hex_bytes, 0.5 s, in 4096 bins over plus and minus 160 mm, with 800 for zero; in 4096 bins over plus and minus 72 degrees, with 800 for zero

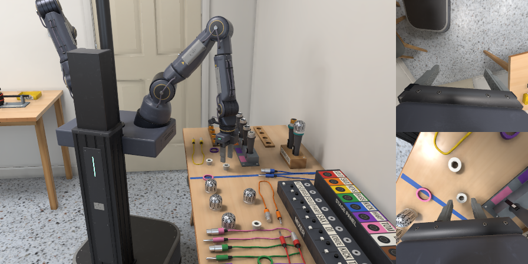R 123 676 1344, 0 100 0, 62 0 79, 44. L -681 447 1892, 0 100 0, -96 0 26, 110. Base. Camera 734, 0 38 92, 100 0 0

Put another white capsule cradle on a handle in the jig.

7F57F49688008008009A3800800800800800800000800800800
